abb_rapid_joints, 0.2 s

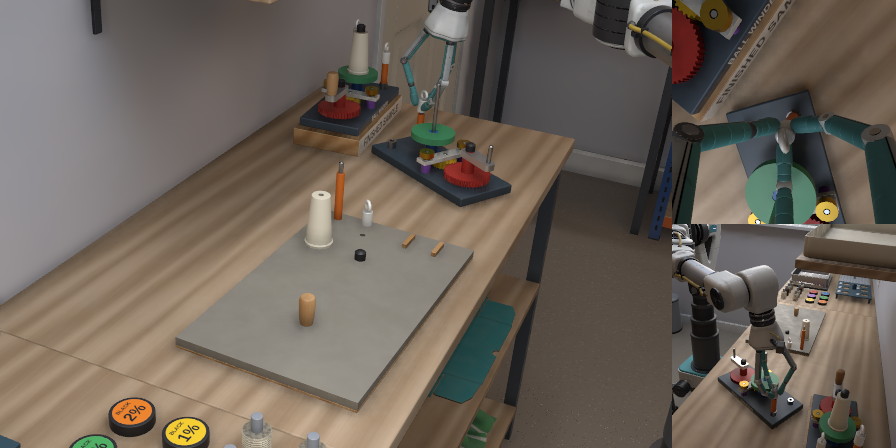R joints 96 60 -96 27 -80 80 -47, 640 -686 103, 20 1 -98, -95 -23 -20, 12, tips 0 -11 199, 11 7 199, -12 7 199. Torso joints 315. Base. Camera 60 949 746, 37 -80 -47, -89 -44 6
MoveAbsJ [95.9,59.9,-95.5,27.4,-79.6,79.5,-46.8], vmax, fine, tool0;
g_MoveTo 12.0;
Set_thumb [0.0,-10.6,198.7];
Set_index [10.7,7.2,198.6];
Set_middle [-11.6,7.2,198.5];
Set_torso [314.6];
Set_base [0.0,0.0,0.0];

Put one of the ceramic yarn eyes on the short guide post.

MoveAbsJ [95.3,59.8,-95.4,27.3,-79.4,79.1,-46.9], vmax, fine, tool0;
g_MoveTo 0.1;
Set_thumb [0.0,-2.4,195.9];
Set_index [-3.6,0.4,193.2];
Set_middle [4.3,-0.9,191.7];
